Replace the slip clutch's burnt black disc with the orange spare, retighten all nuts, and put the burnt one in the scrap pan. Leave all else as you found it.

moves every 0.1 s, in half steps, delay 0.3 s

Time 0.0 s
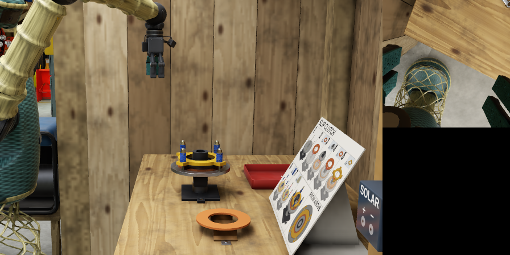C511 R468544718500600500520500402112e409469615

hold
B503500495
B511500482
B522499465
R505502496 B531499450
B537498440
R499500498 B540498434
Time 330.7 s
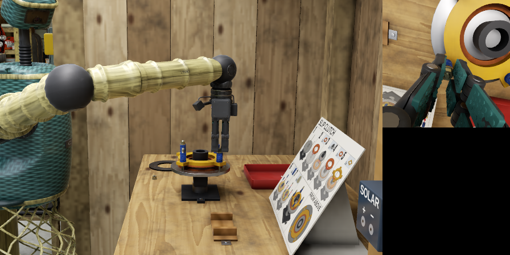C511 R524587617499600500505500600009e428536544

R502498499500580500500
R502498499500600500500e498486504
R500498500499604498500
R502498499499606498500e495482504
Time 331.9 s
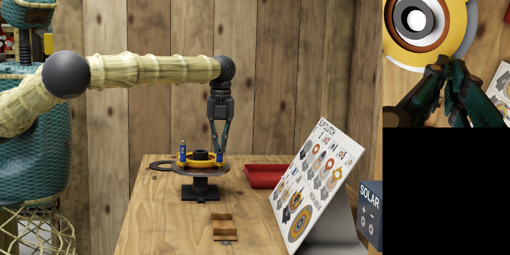C511 R523587617500600501599500487008e426527546

R502498499500606500500e497480508
R502498499500606500500
R503498500500606500500e496472514
R503498500498604501500
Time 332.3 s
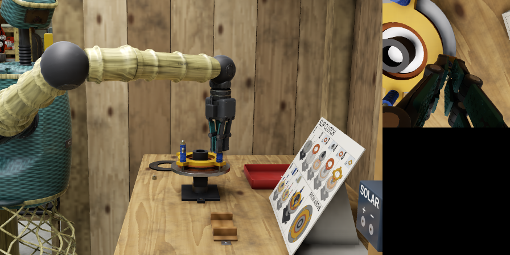C511 R523587617500600500561500421008e425522548

R503498500498606501500e498472515
R500498500500608500500
R500500500499610498500e495470515
R500500500497610500500
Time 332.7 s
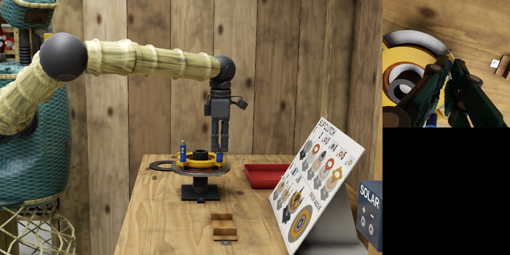C511 R524587617500600500488500401008e424517551

R501500502500610500500e496466522
R501500502500608500500e496466522
R500500500500608500500e494466524
R500500500498608501500e495462528
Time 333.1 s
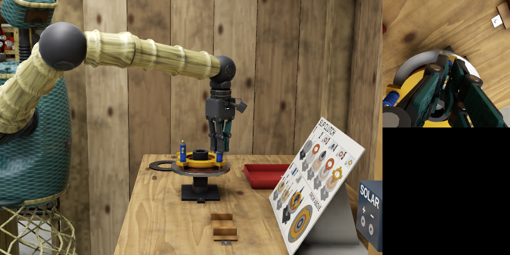C511 R524587617500600500420500440008e423510554

R500500500498606501500e495462528
R500500500500580500500
R500500500500546500517
R500500500498520501500
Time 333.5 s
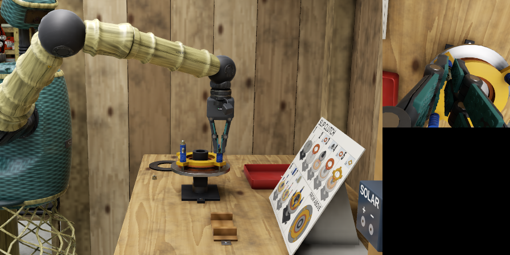C511 R524587617500600500401500517008e422503559

hold
R501498502
R501498502500494500500
R498498501500458500500e501520483
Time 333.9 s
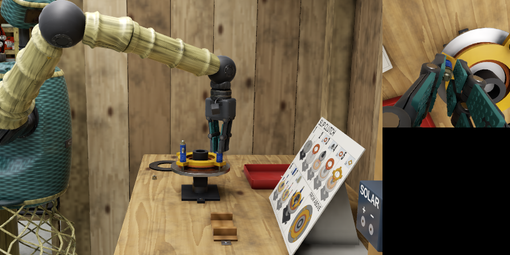C511 R524587617499600500416499555024e421498563

R498500501500416500500
R500500500500396500500e505542469
R500500500500392500500
R500500500500392500500e506538473
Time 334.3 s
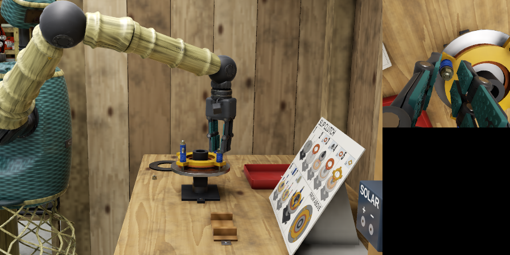C511 R524587617499600500410499544025e421499562

R500500500500394500500
R501500502500392500500e507536478
R501500502500394500500
R498500501501394502500e505534482
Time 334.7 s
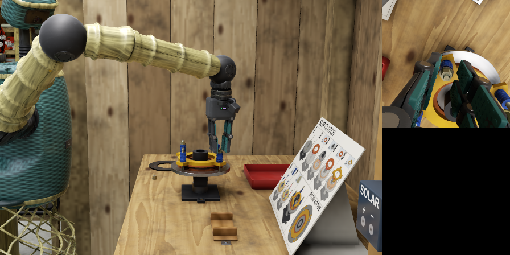C511 R524587617500600499406500467025e423507556

R498498501500394500500
R500500500500394500500e505532485
R500500500500394500500
R500502500500392500500e508530488
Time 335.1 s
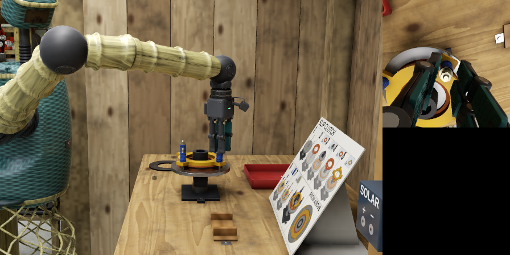C511 R524587617500600500458500409025e424515552

R500498503500394500500
R500500503500394500500e508528491
R500500503500392500500
R500502500500394500500e505526490
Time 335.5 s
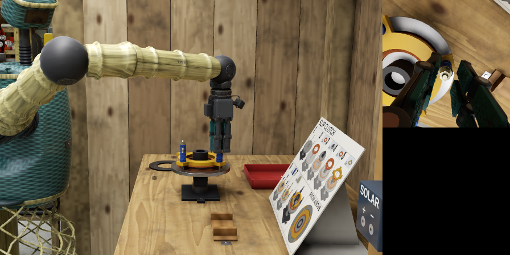C511 R524587617500600500536500407025e425521549

R500498500500394500500
R498500501500392500500e506528492
R498498501499392498500
R500500500500402500500e506522495
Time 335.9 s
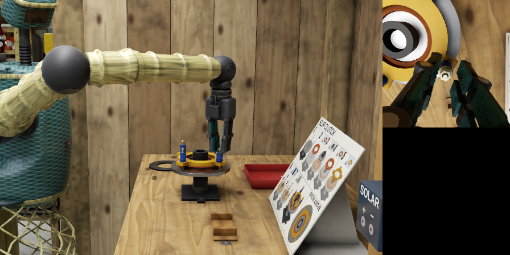C511 R524587617500600500592500460025e426526547

R501498502500438500500
R501500502500478500500
R498500501
hold
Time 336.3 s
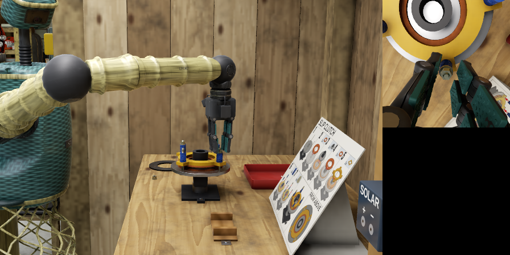C511 R524587617500600500593500536025e427531545

hold
hold
R500500500500500500475
hold
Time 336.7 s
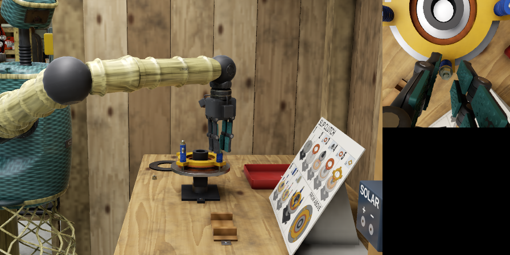C511 R524587617500600501589500545025e427531545

hold
hold
hold
hold
R501498502499524498500
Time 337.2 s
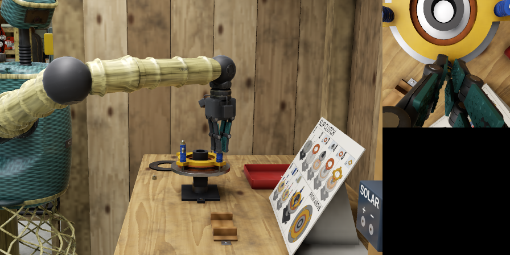C511 R524587617500600501589500545009e427532545

R501498502499564498500e498488504
R503498500500592500500
R502498499500602500500e497478508
R502498499500606500500
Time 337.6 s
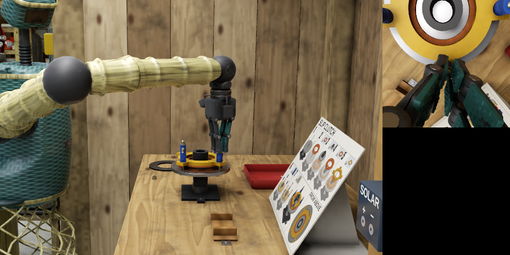C511 R523587617500600501592500539008e427531545

R502498499500606500500e497478508
R503498500500604500500
R503498500500604500500e498478510
R503498500498604501500
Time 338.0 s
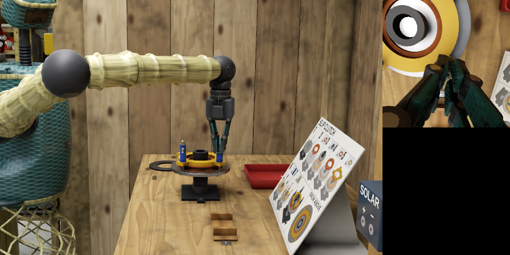C511 R523587617500600501595500469008e426527547

R503498500498606501500e496474511
R503498500499606498500
R502498499499606498500e495474512
R502500499497608500500
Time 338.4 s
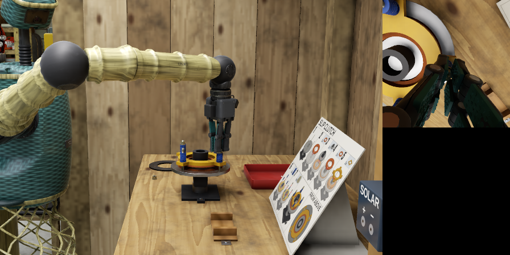C511 R523587617500600501546500411008e425522548

R502500499498610501500e496470517
R501500502500610500500
R501500502499608498500e495468518
R500500500499610498500
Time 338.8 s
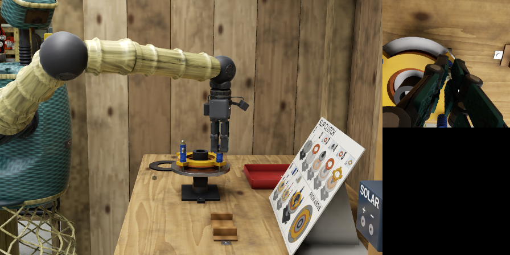C511 R524587617500600500470500405008e424516551

R500500500500610500500e496466522
R500500500498608501500e496466522
R500500500498608501500e497464527
R500500500498606501500e495462528
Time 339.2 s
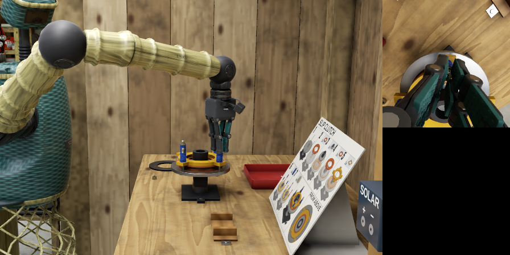C511 R524587617500600500410500457008e423509555

R500500500498576501500
R500500500498544501518
R500500500500520500500
hold
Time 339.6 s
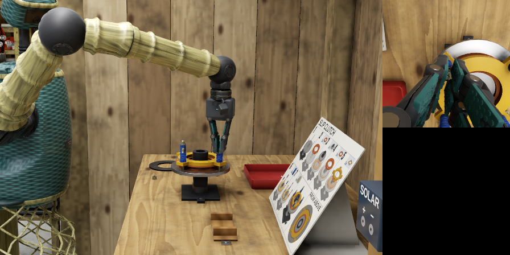C511 R524587617500600501406500534008e421502560

hold
hold
hold
hold
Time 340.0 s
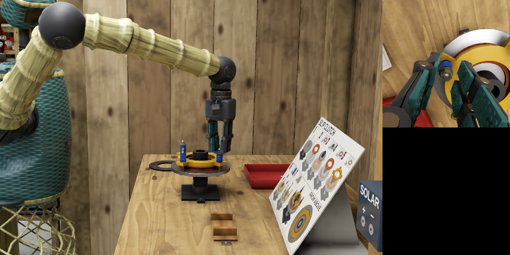C511 R524587617500600501415499552026e421499562

R498478504497496500500e497496500
R495456512497486500503
R482454543500456500500
R468464573501424502500e503502503
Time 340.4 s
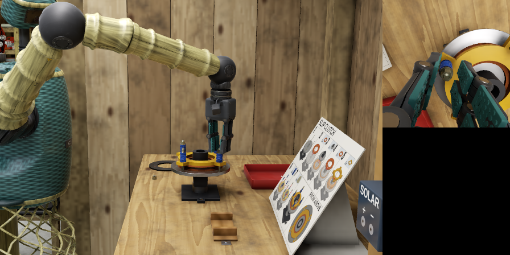C511 R524587617500600501415499552026e421499562

R462478590500404500500e511510501
R461486595500396500500e518512505
R458492595500394500500e522512510
R457498599501392502500e529518512
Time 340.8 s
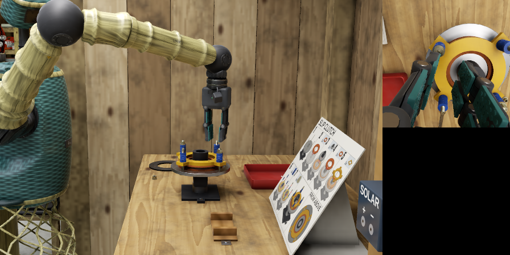C511 R520579625500600500403500523029e420498562

R458506598501394502500e534520515
R458516598501394502500e541522520
R457528596501396502500e544526523
R459538595500396500500e549532526
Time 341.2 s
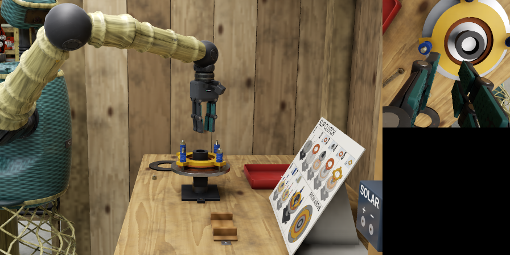C511 R511577646500600500415500447029e425500564

R460554591500400500500e555540529
R465568584501408502500e556544531
R470584569501424502500e555548529
R477596555501440502500e552550526
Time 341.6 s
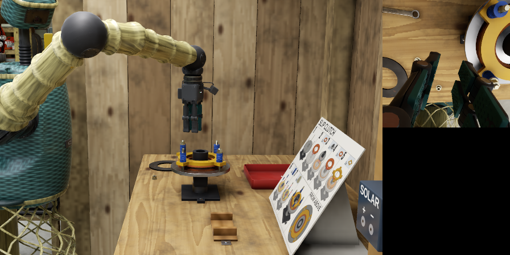C511 R502582667500600499478499402029e434505569

R485604537501460502500e545550521
R489604523502476499500e536550514
R494584511502488499500e525540507
R497558503e517528504
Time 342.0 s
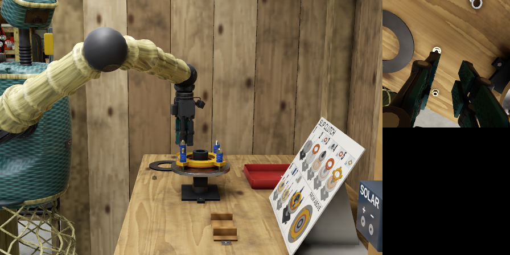C511 R496600682500600499536499407029e446515576

R500528500
hold
R500500500
hold
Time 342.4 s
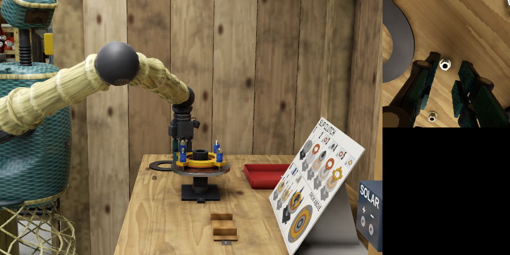C511 R494618685500600500547500412029e452524579

R500502500
R498512501500498500500
R498522504
R498526504
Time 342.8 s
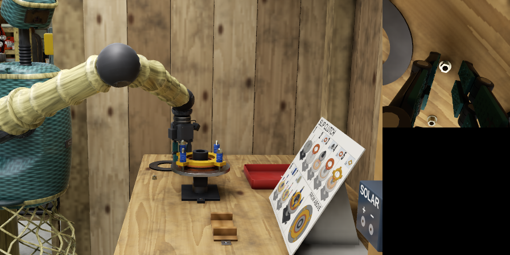C511 R494619685500600500547500412029e453524579

R498524501
R499514498
hold
hold
